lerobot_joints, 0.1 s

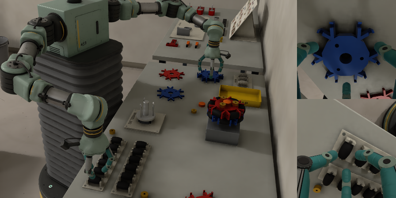R joints 85 57 -95 74 -120 97 59, 538 -454 883, 0 0 -100, -33 95 0, 37, tips 0 -27 146, 23 13 147, -23 13 147. L joints 82 67 -96 75 -116 91 -80, 484 531 857, 0 0 -100, 48 -88 0, 109, tips 0 63 147, 54 -31 146, -54 -31 146. Torso joints 362. Base. Camera 1157 -1076 1651, -48 72 -50, 82 57 2
{"right_j1.pos": 85.1, "right_j2.pos": 57.2, "right_j3.pos": -94.5, "right_j4.pos": 74.4, "right_j5.pos": -119.8, "right_j6.pos": 96.9, "right_j7.pos": 58.9, "right_grip.pos": 26, "right_thumb_x.pos": 0.0, "right_thumb_y.pos": -26.6, "right_thumb_z.pos": 146.4, "right_index_x.pos": 22.9, "right_index_y.pos": 13.0, "right_index_z.pos": 146.8, "right_middle_x.pos": -22.9, "right_middle_y.pos": 13.0, "right_middle_z.pos": 146.9, "left_j1.pos": 82.4, "left_j2.pos": 67.0, "left_j3.pos": -96.2, "left_j4.pos": 75.3, "left_j5.pos": -116.3, "left_j6.pos": 90.9, "left_j7.pos": -79.9, "left_grip.pos": 77, "left_thumb_x.pos": 0.0, "left_thumb_y.pos": 62.7, "left_thumb_z.pos": 146.6, "left_index_x.pos": 54.1, "left_index_y.pos": -31.2, "left_index_z.pos": 146.3, "left_middle_x.pos": -54.1, "left_middle_y.pos": -31.1, "left_middle_z.pos": 146.3, "t1.pos": 362.2, "forward.pos": 0.0, "left.pos": 0.0, "turn_left.pos": 0.0}

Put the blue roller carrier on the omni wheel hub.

{"right_j1.pos": 85.1, "right_j2.pos": 57.2, "right_j3.pos": -94.5, "right_j4.pos": 74.3, "right_j5.pos": -119.8, "right_j6.pos": 96.9, "right_j7.pos": 58.9, "right_grip.pos": 26, "right_thumb_x.pos": 0.0, "right_thumb_y.pos": -27.1, "right_thumb_z.pos": 146.6, "right_index_x.pos": 23.2, "right_index_y.pos": 13.2, "right_index_z.pos": 147.0, "right_middle_x.pos": -23.2, "right_middle_y.pos": 13.2, "right_middle_z.pos": 147.0, "left_j1.pos": 81.3, "left_j2.pos": 66.7, "left_j3.pos": -96.1, "left_j4.pos": 74.3, "left_j5.pos": -115.8, "left_j6.pos": 89.7, "left_j7.pos": -80.1, "left_grip.pos": 77, "left_thumb_x.pos": 0.0, "left_thumb_y.pos": 62.7, "left_thumb_z.pos": 146.6, "left_index_x.pos": 54.4, "left_index_y.pos": -31.4, "left_index_z.pos": 146.2, "left_middle_x.pos": -54.4, "left_middle_y.pos": -31.4, "left_middle_z.pos": 146.2, "t1.pos": 362.2, "forward.pos": 0.0, "left.pos": 0.0, "turn_left.pos": 0.0}
